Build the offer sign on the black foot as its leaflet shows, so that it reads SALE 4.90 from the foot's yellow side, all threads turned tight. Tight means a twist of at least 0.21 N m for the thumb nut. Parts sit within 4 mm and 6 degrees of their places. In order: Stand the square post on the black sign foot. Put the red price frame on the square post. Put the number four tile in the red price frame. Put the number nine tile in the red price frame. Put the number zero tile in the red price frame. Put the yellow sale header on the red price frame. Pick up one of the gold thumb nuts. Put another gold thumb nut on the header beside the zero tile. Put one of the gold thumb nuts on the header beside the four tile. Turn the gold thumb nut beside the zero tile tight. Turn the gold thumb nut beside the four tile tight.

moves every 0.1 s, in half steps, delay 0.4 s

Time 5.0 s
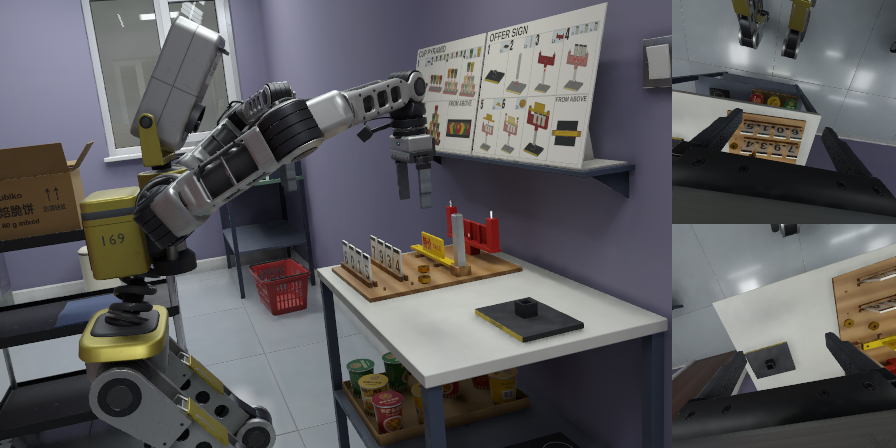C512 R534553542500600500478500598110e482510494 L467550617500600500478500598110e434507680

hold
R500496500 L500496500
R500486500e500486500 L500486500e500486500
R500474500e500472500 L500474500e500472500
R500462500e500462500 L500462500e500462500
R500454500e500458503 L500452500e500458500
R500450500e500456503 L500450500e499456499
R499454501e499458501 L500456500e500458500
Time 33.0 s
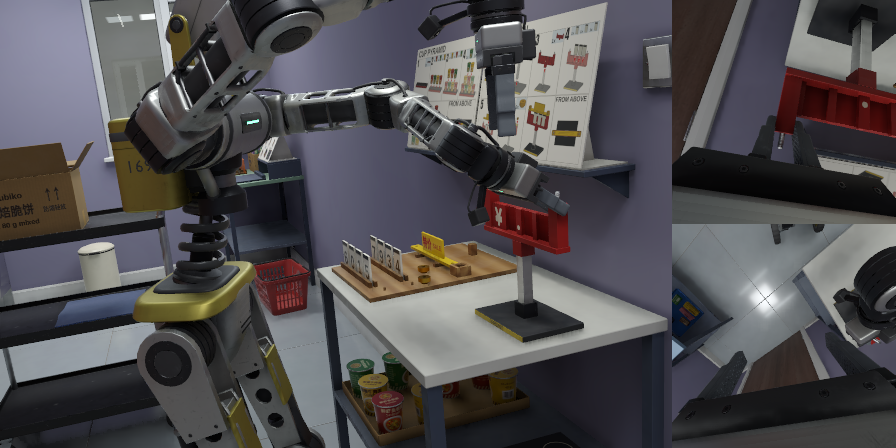C512 R554516451500600500516500599110e488473425 L590555504578557524471499596023e527505558

L479478495
L465460494497498500489
L449444494494496502500e501460510
L437434505488494505500
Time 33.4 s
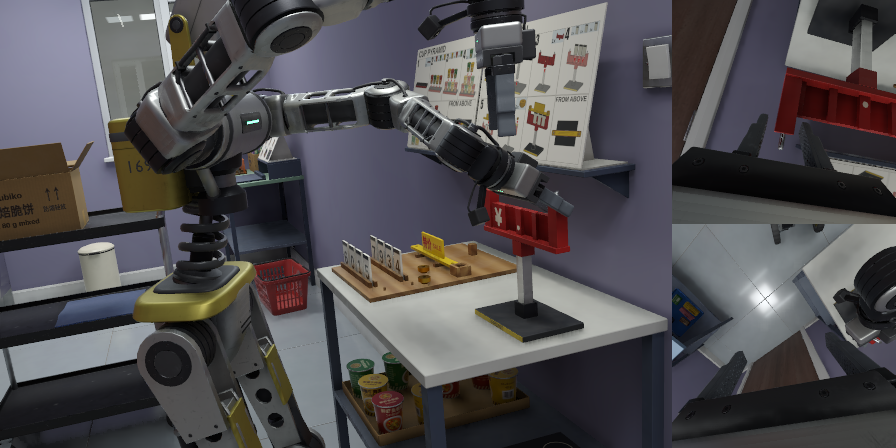C512 R554516451500600500516500599110e488473425 L590555504578557524471499596044e527505558

L432432520481488506500
L431436537475484508500
L433442548471480510500e506466564
L437452561470478511500e500452572
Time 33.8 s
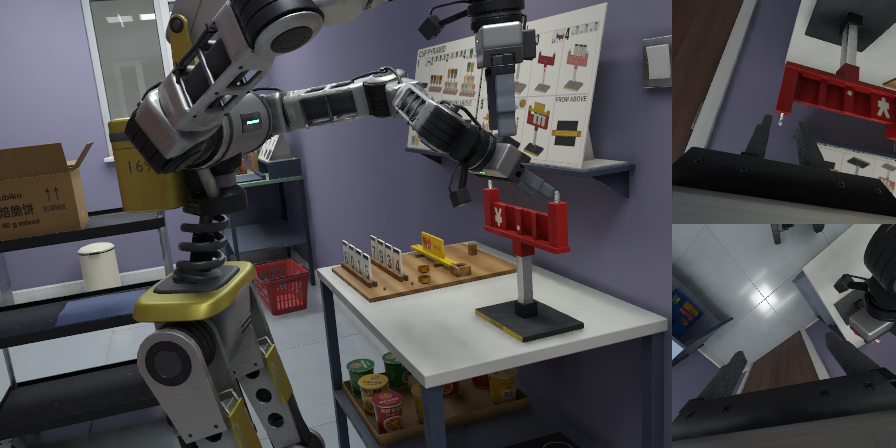C512 R554516451500600500516500599110e488473425 L581545503577559523470502595033e527500559

L440464572471478512500e492442582
L443476580472478514500e486446590
L447490587474476515500e483464595
L451502589474474515500e484490600
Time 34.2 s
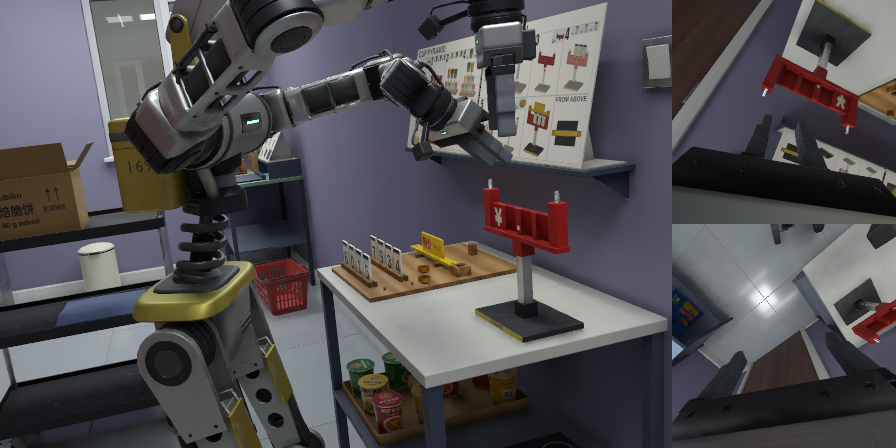C512 R554516451500600500516500599110e488473425 L566531511571567520458518589033e529492571

L455510591474474515500
L458520591475474514500
L461528591476474516500
L463536591478472517500
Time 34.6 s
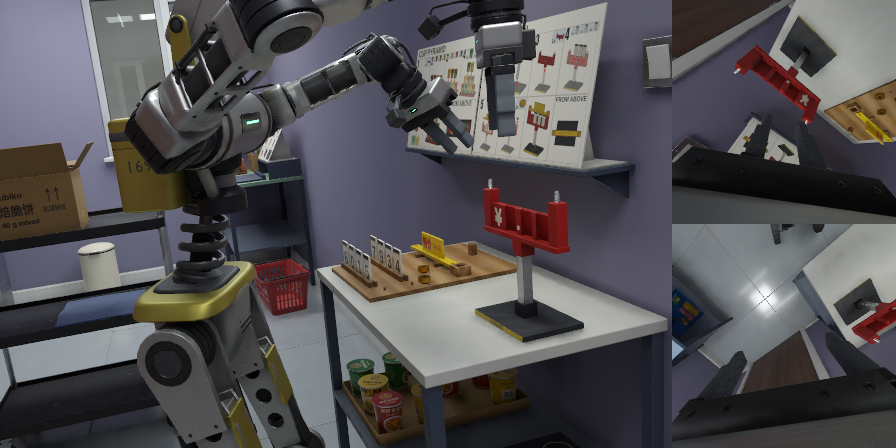C512 R554516451500600500516500599110e488473425 L554527529561577515442531575033e526481590

L468542590478472517500
L469548586479472516500e440538598
L471552585479472516500
L474556582481472517500
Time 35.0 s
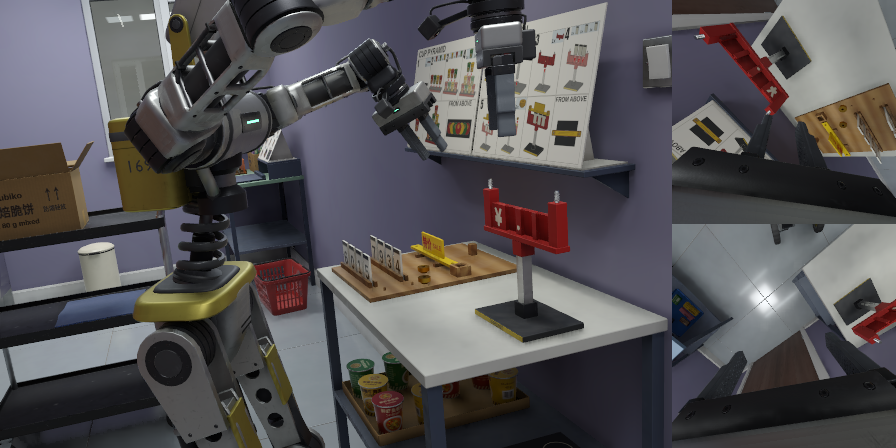C512 R554516451500600500516500599110e488473425 L545531549550586510426537556033e521486612

L475558581483472517500
L477562577483470517500
L479566575485470519500
L482568573486472518500
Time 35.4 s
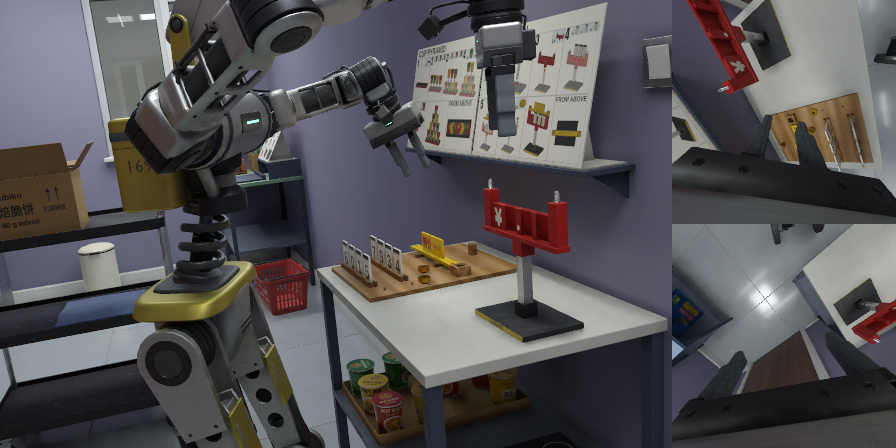C512 R554516451500600500516500599110e487473425 L539542568538592505412534533033e508495634

L483570571486470518500
L483572568488470519500
L485574567490470519500
L486578563489470518500
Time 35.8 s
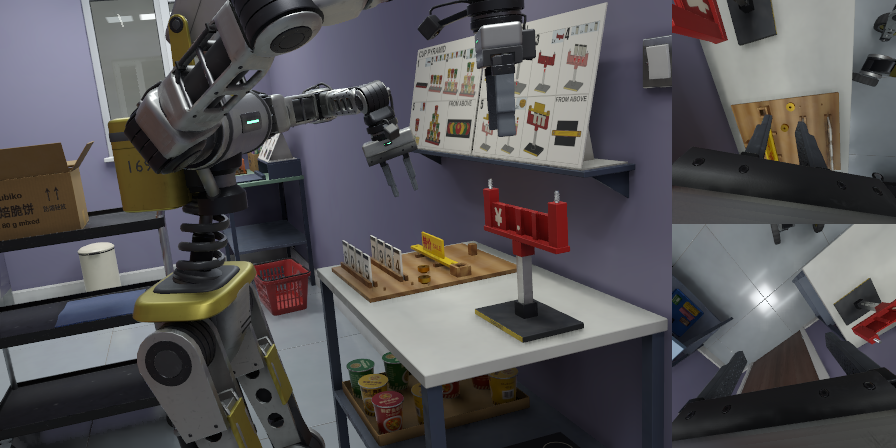C512 R554516451500600500516500599110e487473425 L534556584524597500403524509033e490503648

L488582562491472516500
L490574552494478514500
L493560538498486510500
L496540522498494504500
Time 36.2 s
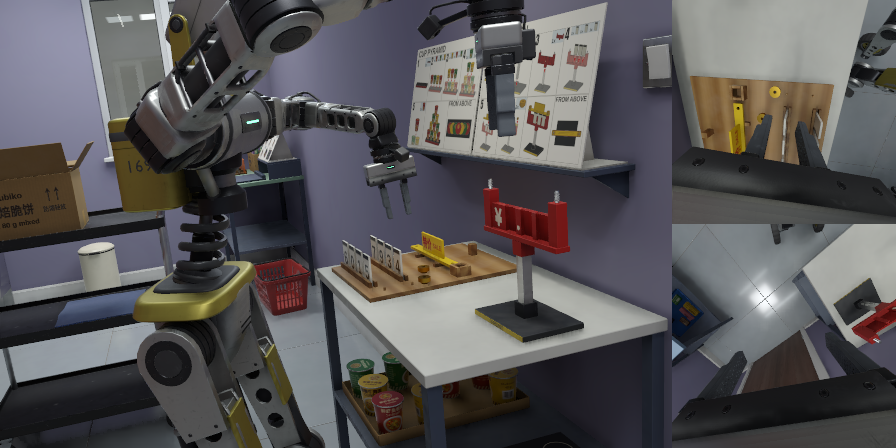C512 R554516451500600500516500599110e487473425 L530572599511599495402510485033e476506653

hold
L501502501500500500500
hold
hold
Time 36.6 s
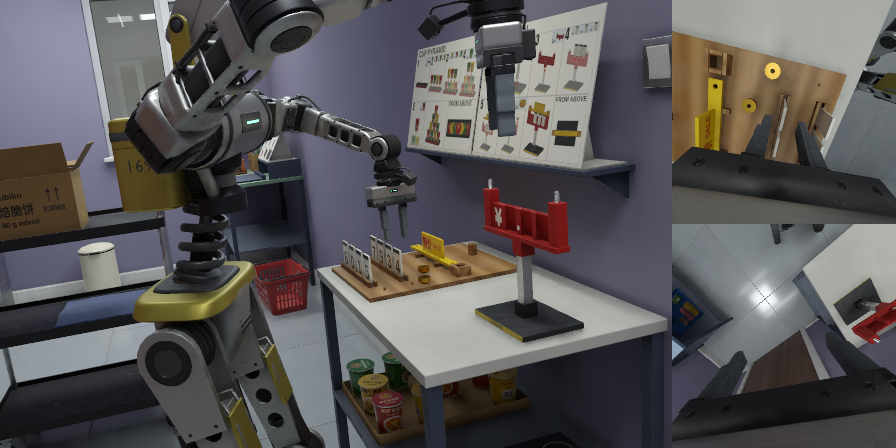C512 R554516451500600500516500599110e487473425 L528587609503600492404500471033e473507654

hold
L499514499
L499530499
L500536500
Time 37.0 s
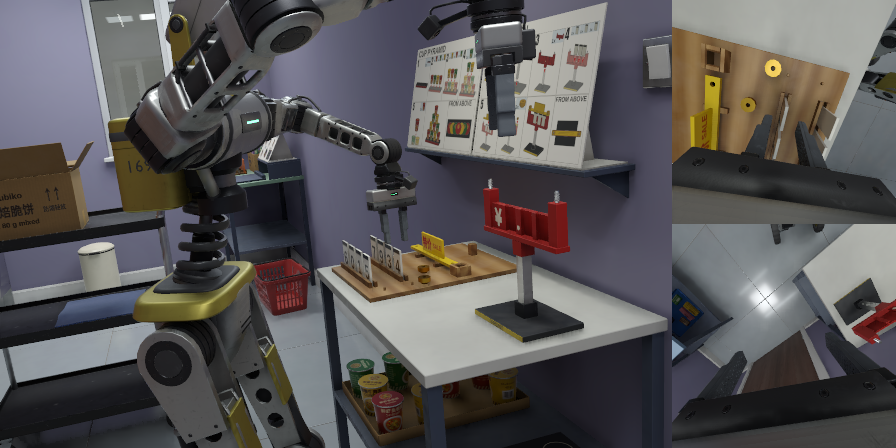C512 R554516451500600500516500599110e487473425 L529588610502600491404500470033e473507654

L500532500
L499524499
L500514500
hold
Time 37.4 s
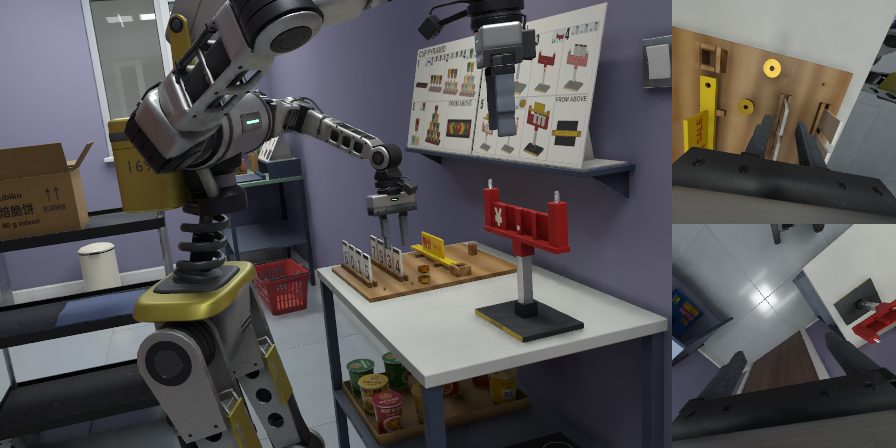C512 R554516451500600500516500599110e487473425 L528593610502600491404500470033e474508654

hold
L500500500500500500467
hold
hold
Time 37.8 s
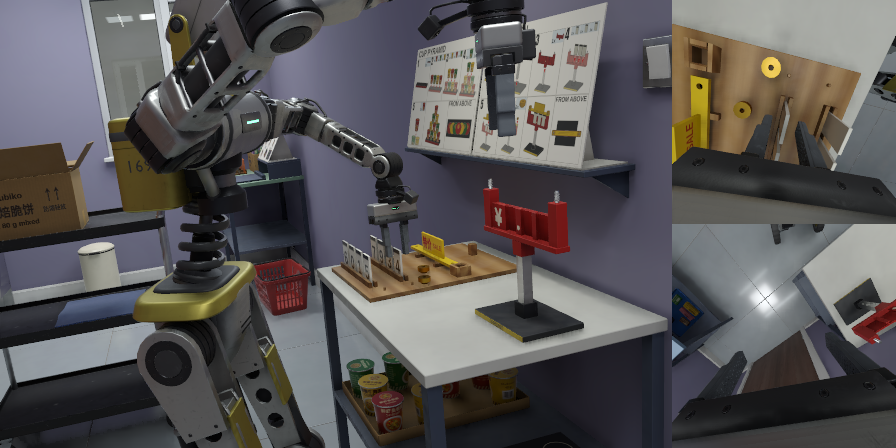C512 R554516451500600500516500599110e487473425 L528597610503600491404500470033e476509653

hold
hold
hold
L500478500
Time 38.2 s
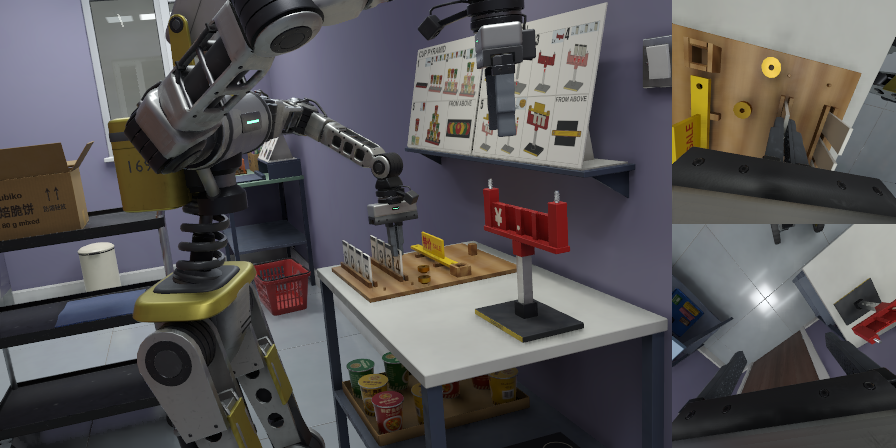C512 R554516451500600500516500599110e487473425 L528597610503600491404500470004e476509653

L500454497
L508430485
L516416470
L525408459
L530408452
L533410447
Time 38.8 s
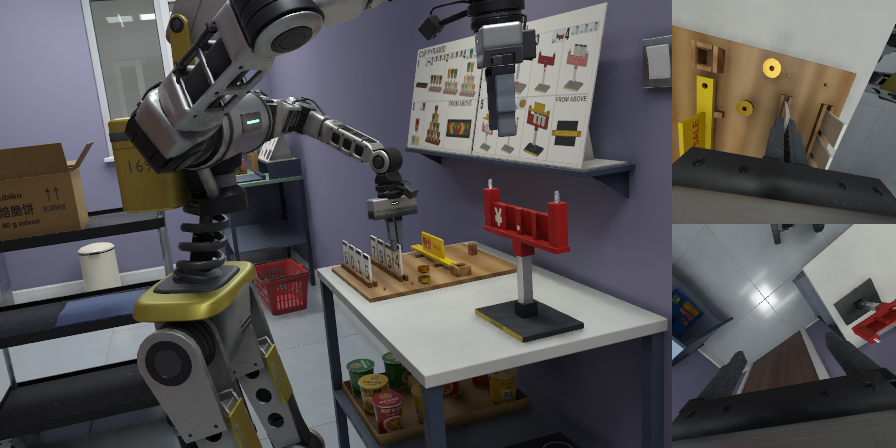C512 R554516451500600500516500599110e488473425 L529592609503600491404500470004e474508654

Re500500500 L535412443e561484478
L538414440
L541418437
L541422434
